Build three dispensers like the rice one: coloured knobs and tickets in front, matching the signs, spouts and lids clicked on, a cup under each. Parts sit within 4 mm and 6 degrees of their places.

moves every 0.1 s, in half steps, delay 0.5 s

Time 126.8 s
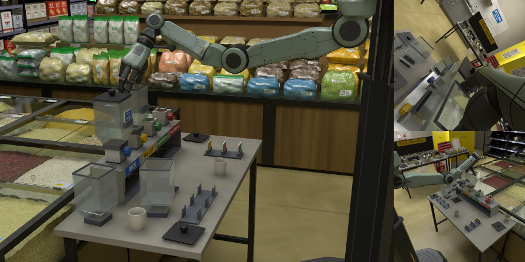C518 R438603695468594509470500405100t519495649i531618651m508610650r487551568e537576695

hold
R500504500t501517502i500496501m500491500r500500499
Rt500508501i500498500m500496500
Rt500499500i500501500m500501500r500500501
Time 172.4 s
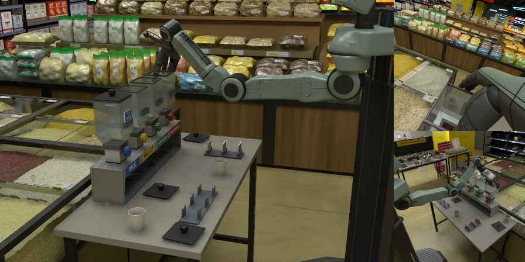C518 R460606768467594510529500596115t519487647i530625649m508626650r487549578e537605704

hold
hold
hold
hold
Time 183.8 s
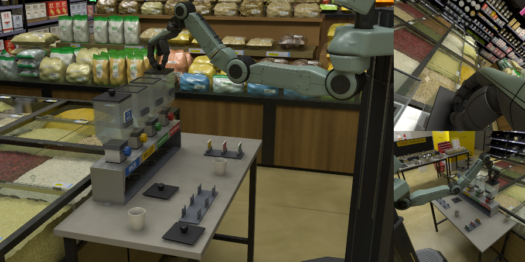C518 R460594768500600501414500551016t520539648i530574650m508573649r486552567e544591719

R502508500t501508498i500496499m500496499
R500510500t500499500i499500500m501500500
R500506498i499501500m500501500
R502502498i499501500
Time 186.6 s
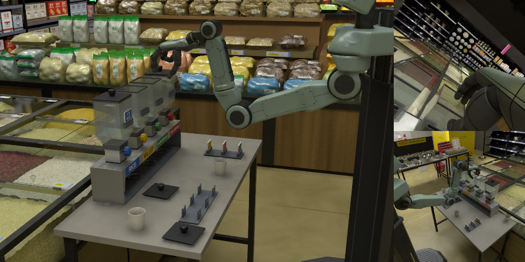C518 R467594721466593515414463535044t520525648i530588650m508588650r487548580e542631698

hold
R502520462500498500500
R503542420500496500500
R503554404502494498500
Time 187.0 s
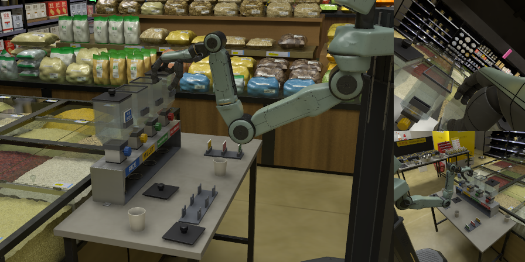C518 R468601705464592515413461531044t520525648i530588650m508588650r487548580e543641685

R503554408500494494500
R503556414498496492500
R505558416498496492500
R507560414498496492500
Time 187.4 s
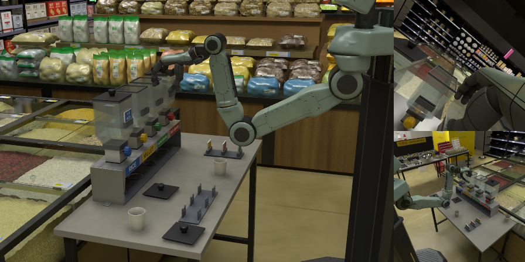C518 R469604700464592514413461530044t520525648i530588650m508588650r487548580e544642683

R507558414498496490500
R509560416496496490500
R511560418496496490500
R513560418496496488500
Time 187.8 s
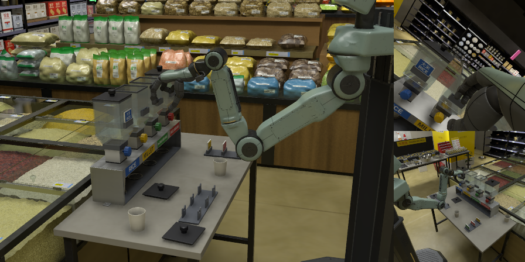C518 R470616680467594513410465527044t520525648i530588650m508588650r487548580e548652669

R513560418496496488500
R515560418496496488500
R517558416496496488500
R517558416496496490500
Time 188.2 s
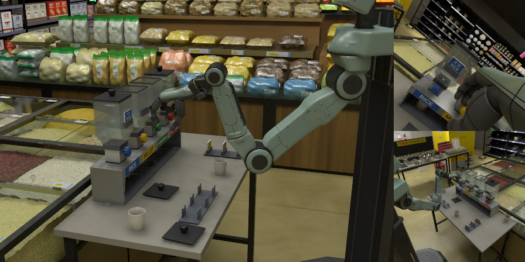C518 R472630661473596511407472525044t520525648i530588650m508588650r487548580e554659657

R519556416496496490500
R519554416496496490500
R519552414494496490500
R521554414494496490500
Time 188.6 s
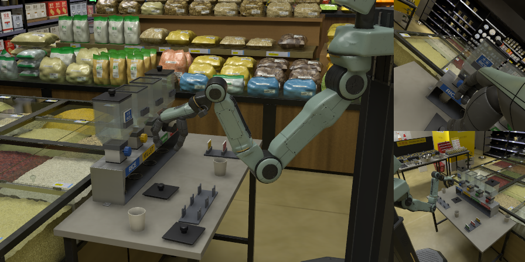C518 R476643643482598508405481523044t520525648i530588650m508588650r487548580e560664648

R521552412496496490500
R521548412496496492500
R521550412496494494500
R521550412496494494500
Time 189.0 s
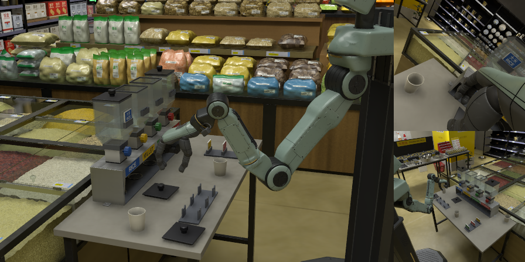C518 R480655624489599505403489521044t520525648i530588650m508588650r487548580e567668640

R519548414496494494500
R515542426
R511534444498496498500
R506518470
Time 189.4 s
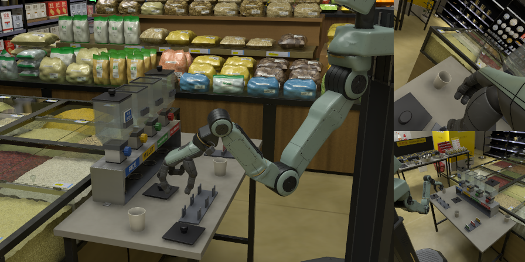C518 R485667604496600502402496518044t520525648i530588650m508588650r487548580e572669633

R502504490
hold
hold
R500520502t500501500i500498500m500499500
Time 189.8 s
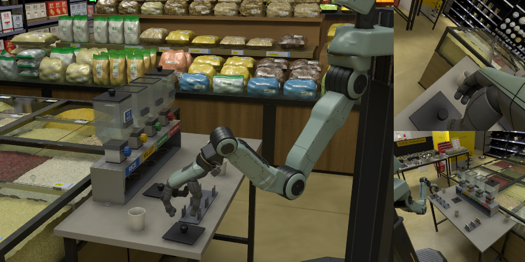C518 R489677587500600500401500515044t520525648i530588650m508588650r487548580e577670627

R500538504t500504500i500494500m500496500
R500540504
R500530502t499504501i500494500m500496501
R500516500i500494500m500496501
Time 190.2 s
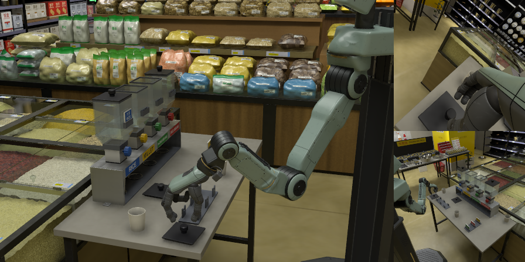C518 R490678584500600500401500514044t520525648i530588650m508588650r487548580e578670626

Rt500504500i500494500m500495500
Rt500506500i500494500m500494500
Rt500506500i500494500m500494500
Rt500505500i500494500m500494500
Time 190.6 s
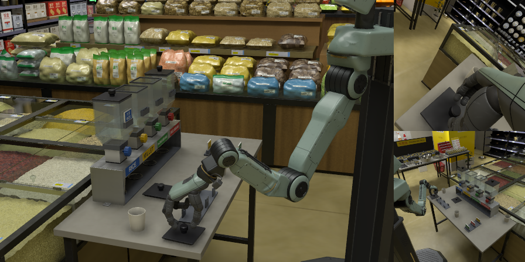C518 R490685585500600500401500514036t520528648i530582650m508584650r487548580e580673628

Rt500501500i500498500m500494500
Rm500494499
Rt501508498i500495498m500497498
Rt502520495i499490497m500494497r500500497
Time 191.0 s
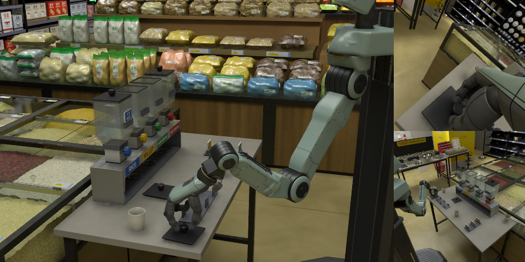C518 R490687585500600500401500514024t519533649i530575650m508578650r487548580e580673628

Rt502526492i498487496m499491495r500500496
Rm499490495
R500494500m499489495r500500497
R500470502i498487496r500500497
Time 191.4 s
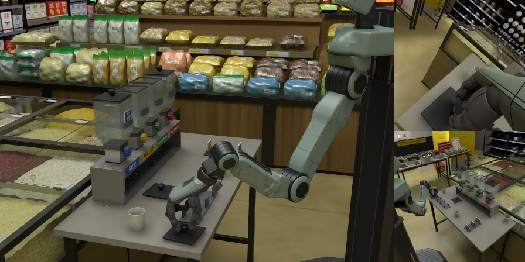C518 R490687585500600500401500514020t519533649i531572651m508572651r487548580e580673628

R496442502r500500497
R486418510500498500500t503525492i497487495m500489495r500501497
R476406518502496500500t504528490i497486494m500487494r500501497
R464404526502496502500t504531489i497484494m499486494r500501497
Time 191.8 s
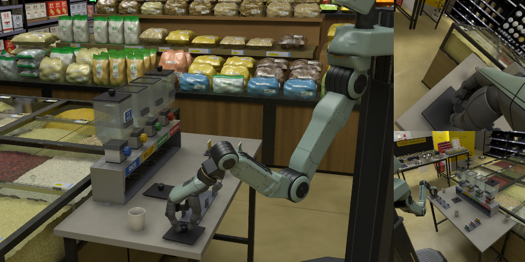C518 R490687585500600500401500514016t519537649i531571650m508572650r487548576e581673628

R456408531500496502500t504532488m499485494r500501497
R450412537500496502500i496484494m499485493
R450420535500496504500r500501498
R468452522
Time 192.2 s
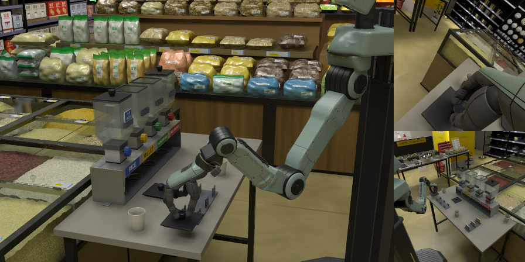C518 R488673586500600500401500513016t519537649i531570650m508572650r487549572e576669626

hold
R500500500
hold
hold
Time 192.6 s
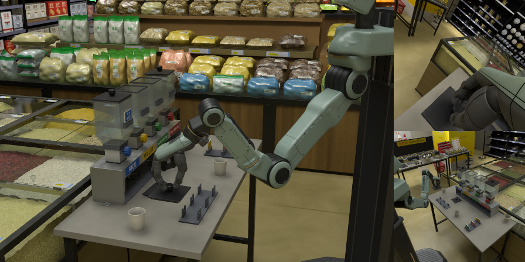C518 R477653593498600500400498510015t519537649i532570650m508572650r487550568e563658625

hold
R476464516500496504500
R452428531500494506500
R446412541500494504500
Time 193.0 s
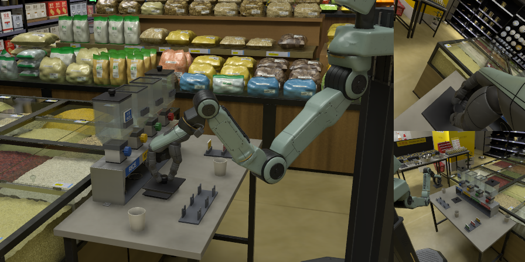C518 R475649595497600500400497509015t519537649i531571650m508572650r487551567e559654625

R450414539500494504500
R452412537500494506500
R454412537500494506500
R456410541500494506500
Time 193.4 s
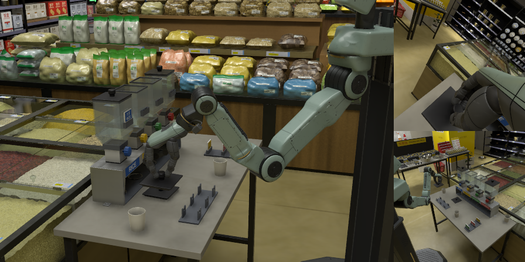C518 R471644597495600500400495507015t519537649i531571650m508572650r487551567e558653626

R457410543500494506500
R461412548498494506500
R463412552498496504500
R467414558500496502500
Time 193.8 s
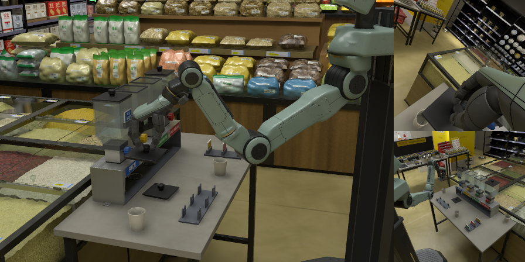C518 R459625606492600500400492502015t519537649i531571650m508572650r487551567e546638629

R471418564500496502500
R475424570500496502500
R479430578
R483438586
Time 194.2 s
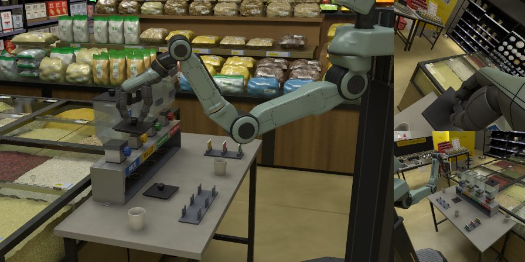C518 R450605616489599499401489498015t519537649i531571650m508572650r487551567e537622635

R487450594500502500500t505532488i497483493r500501500
R491468600500502498500
R495484604500504496500
R499502606500506494500
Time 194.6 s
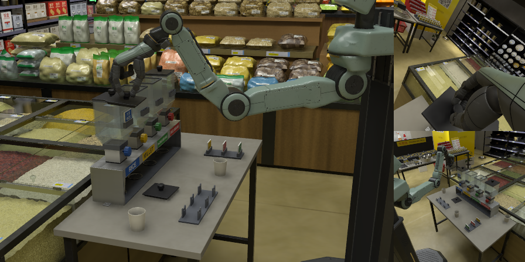C518 R444588630489599499401489495015t519537649i531571650m508572650r487551567e531605644

R501514604500506494500
R501526602500506494500
R497532602500506494500
R493534600500506494500
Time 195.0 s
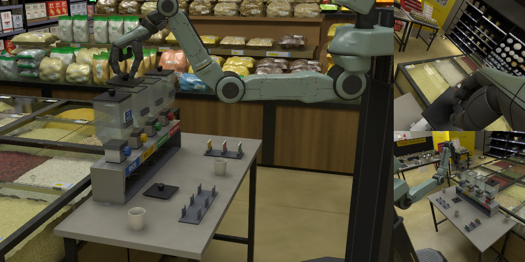C518 R441579651490599499401490496015t519537649i532570650m508572650r487552567e528594658

R489534598500504494500
R485528584500504496500
R487520564502502496500
R492510534502502498500
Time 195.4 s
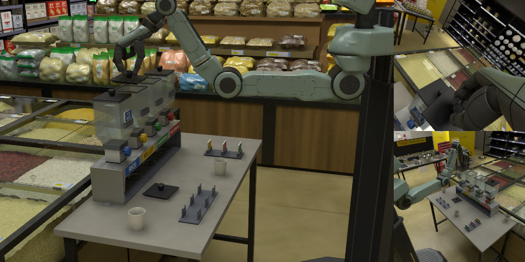C518 R441583674495600500400495500015t519537649i532570650m508572650r487552567e528593672

hold
hold
hold
R502504500498502502500
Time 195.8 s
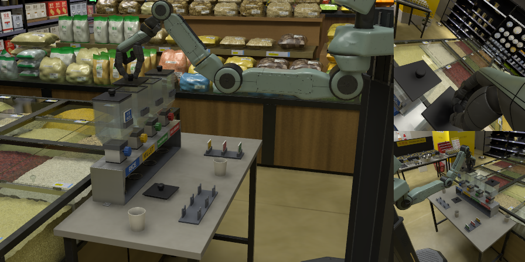C518 R438590694499600499400499504015t519537649i532570650m508572650r487552567e530592684

R502510500496504502500
R500514498496502502500
R500516498
R500516500
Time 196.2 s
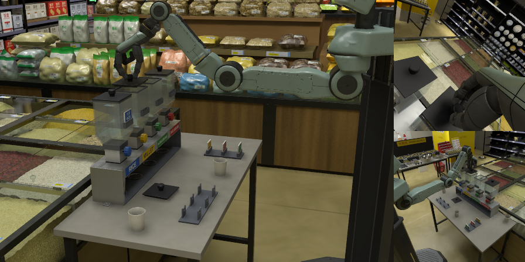C518 R437591697500600500400500504015t519537649i532570650m508572650r487552567e530590686

R500516500i495482493
R500516500
R500520500
R500530500
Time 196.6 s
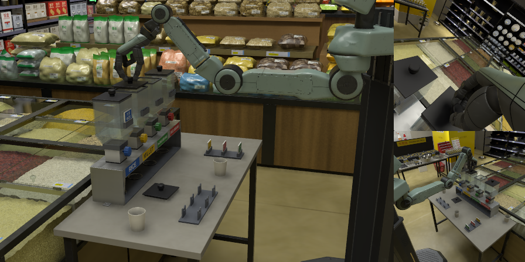C518 R437593696498600498400499506015t519537649i532570650m508572650r487552567e530594687

R500540500
R498548500t504532488i498483494
R496552502
R496552502
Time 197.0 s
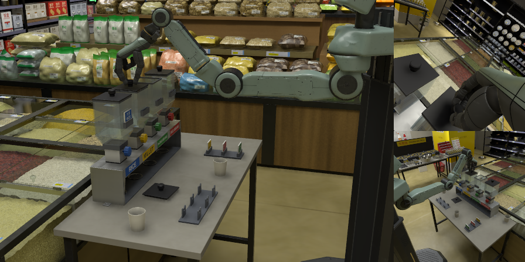C518 R437596696498600498400498506015t519537649i530571650m508572650r487552567e531597687

R496546500
R496532500
R496514500
R496498500
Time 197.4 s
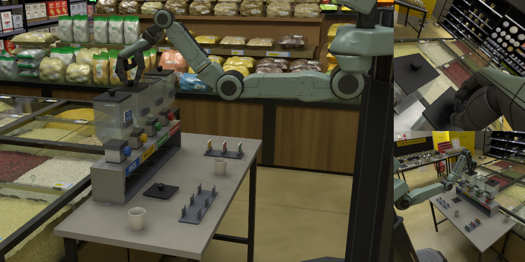C518 R438596696496600498400496506015t519538648i531571650m508573649r487552567e531599687

R498486500
R500484500
hold
hold
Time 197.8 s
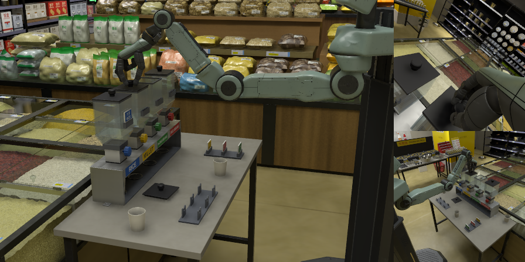C518 R438596696497600498400497506014t519538648i532571650m508573649r487552567e531599687

hold
R500504500t503524492i497488496m500488496
R502508500t501508498i499496499m500496499
R502508500t500499500i500501500m500500499
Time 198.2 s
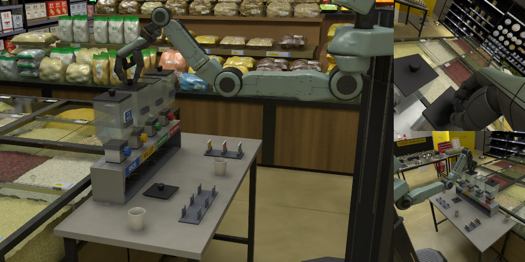C518 R437595696499600498400499506015t519538649i532570651m508573649r487552567e530596687

R500504500m500501500
R500504500i500501500m500501500
Rt500500499i500501500m500501500
Rt500498500i500503500m500503500
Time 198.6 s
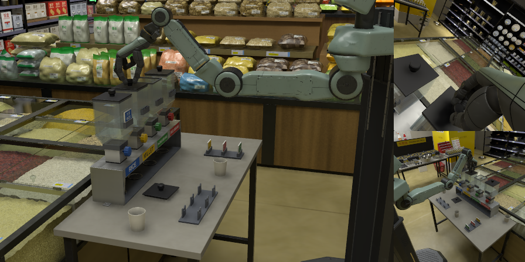C518 R437595696498600498400499506015t519537649i532571651m508573650r487552567e531596687

Rt500495500i499508499m500507500r500499503
Rt500491500i499512499m500510500r500499506
R500496500t500489499i499512499m500511500r500499506
R502472498t500494500r500499507
R504452494500500502500t500498500m500503500r500499506
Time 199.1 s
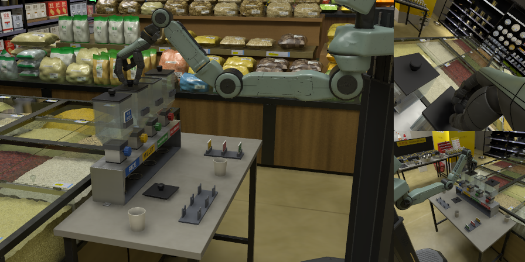C518 R437596696498600498400498506020t519535649i532573651m508575650r487552567e531597687

R514458478500498508500r500498505
R526478460500496514500t500501500
R531492452500496516500
R535502446500496516500
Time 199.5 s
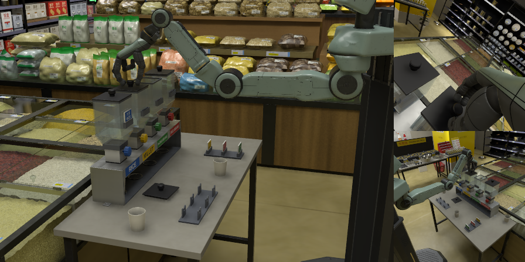C518 R437596697499600498400499506039t519526648i531584650m508585650r487551573e531597687

R539508442500494518500
R543516441500494520500
R549530443498494518500
R553544449498494518500
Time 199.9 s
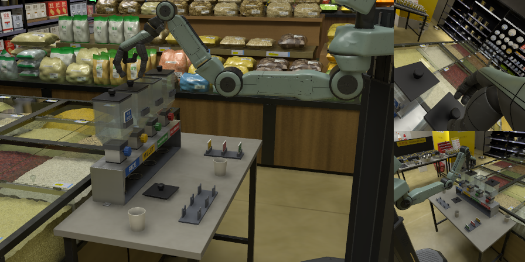C518 R440588692493600497400493504045t519524648i531588650m508588650r487548579e530598685

R548562459500498512500
R544580471
R536594476500502496500
R530600482500504492500
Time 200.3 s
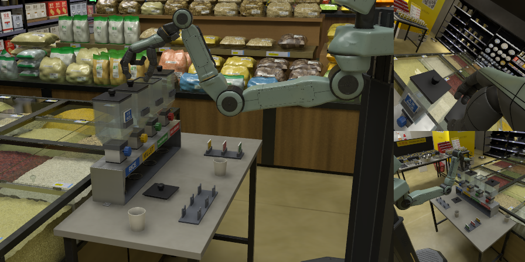C518 R448589680478597497402478501044t519524648i531588650m508588650r487548580e532615680

R522600484500506490500
R518600484500506488500
R514600484500504486500
R510602486500506486500
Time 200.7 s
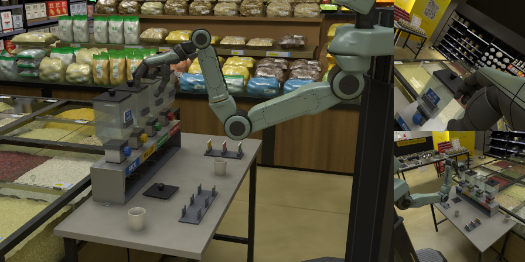C518 R458602671468595496405468499044t519524648i531588650m508588650r487548580e539636674

R506602486500506486500
R506600484500504486500
R504600486502504486500
R502600488502506486500
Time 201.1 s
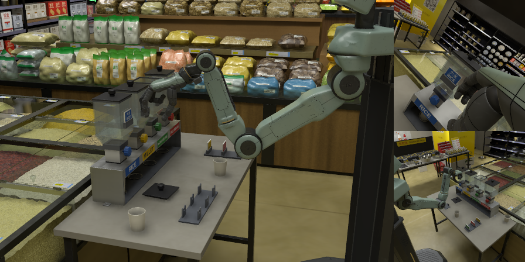C518 R464624667474597498403474503044t519524648i531588650m508588650r487548580e548652670

R500600488500506488500
R498600490500504488500
R496590492500504488500
R494572494500502490500
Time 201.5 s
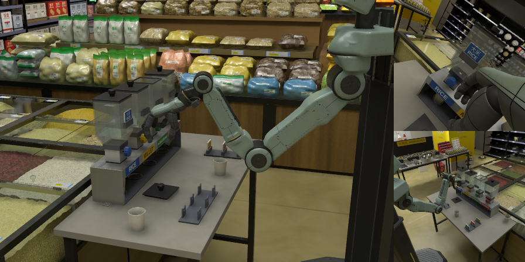C518 R466646664485599498401485507044t519524648i531588650m508588650r487548580e557663666

R496544496500502494500
hold
hold
R502498500
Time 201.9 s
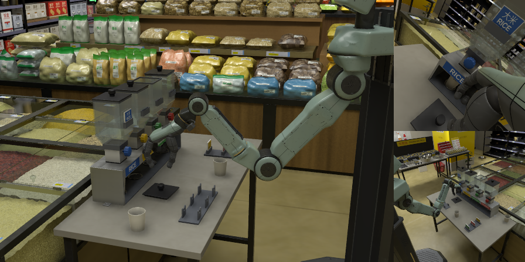C518 R467669662495600500401495510044t519525648i531588650m508588650r487548580e565670664

hold
R500506500t500502500i500498500m500498500
R498524502t500505500i500496500m500496500
R498538502m500496500
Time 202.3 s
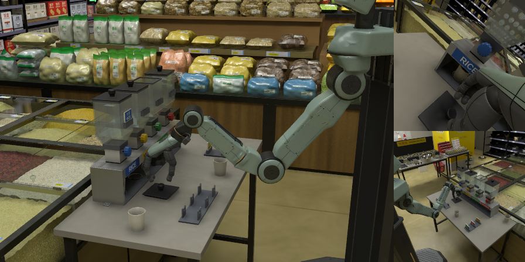C518 R466679661500600500401500512044t519525648i531588650m508588650r487548580e567671663

R500536502t500504500i500496500m500496500
R500526500t500503500i500496500m500496500
R500512500t500503500i500496500m500496500
Rt500503500i500496500m500496500
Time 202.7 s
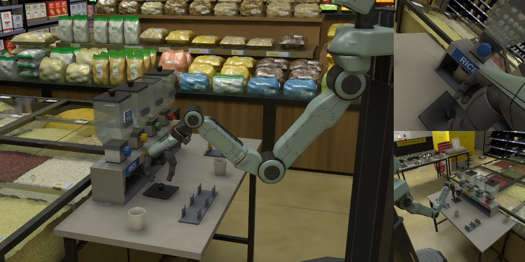C518 R466679661500600500401500512044t519525648i531587650m508588650r487548580e567672663

R500500500t500504500i500496500m500496500
Rt500504500i500496500m500496500
Rt500504500i500496500m500496500
Rt500504500i500496500m500496500
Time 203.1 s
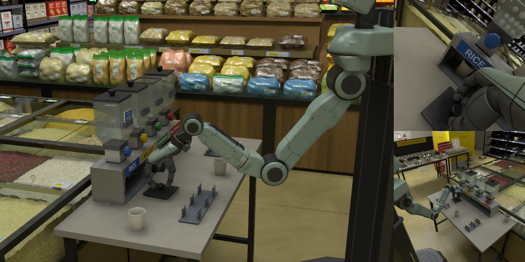C518 R466687661500600500401500512033t520530648i531582650m508582650r487548580e570674663

Rt500504500i500496500m500496500
Rt500502500i499500500m500499500
Rt501514496i498495498m500495497r500500498
Rt502525491i498489496m500490495r500500496
